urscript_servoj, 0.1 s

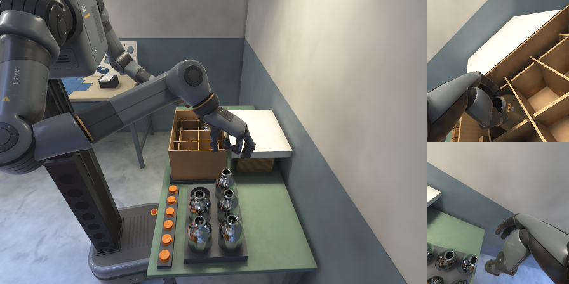R joints -12 56 -1 128 25 -77 55, 477 -403 446, -1 0 -100, 90 -44 0, 62, tips 17 8 123, 27 86 125, 6 86 124, -13 40 67. L joints 6 26 -43 84 -3 -42 44, 524 160 171, 0 3 -100, -99 15 0, 32, tips 17 -20 123, 26 -69 124, 6 -69 124, -14 -43 56. Torso joints 913. Base. Camera 332 -850 832, 17 77 -61, 98 -21 1
servoj([-0.2169, 0.9808, -0.0257, 2.2355, 0.4380, -1.3507, 0.9627]) # right
rq_move(91) # right
set_thumb([0.017, 0.008, 0.123]) # right
set_index([0.027, 0.086, 0.125]) # right
set_middle([0.006, 0.086, 0.124]) # right
set_ring([-0.013, 0.040, 0.067]) # right
servoj([0.1110, 0.4575, -0.7430, 1.4619, -0.0529, -0.7391, 0.7727]) # left
rq_move(169) # left
set_thumb([0.017, -0.020, 0.123]) # left
set_index([0.026, -0.069, 0.124]) # left
set_middle([0.006, -0.069, 0.124]) # left
set_ring([-0.014, -0.043, 0.056]) # left
set_torso([0.913])
set_base([0.000, 0.000, 0.0000])

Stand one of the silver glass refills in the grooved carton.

servoj([-0.2148, 0.9812, -0.0265, 2.2349, 0.4386, -1.3519, 0.9628]) # right
servoj([0.1106, 0.4563, -0.7438, 1.4556, -0.0524, -0.7364, 0.7731]) # left
rq_move(164) # left
set_thumb([0.018, -0.019, 0.123]) # left
set_index([0.026, -0.071, 0.124]) # left
set_middle([0.006, -0.071, 0.124]) # left
set_ring([-0.013, -0.042, 0.057]) # left
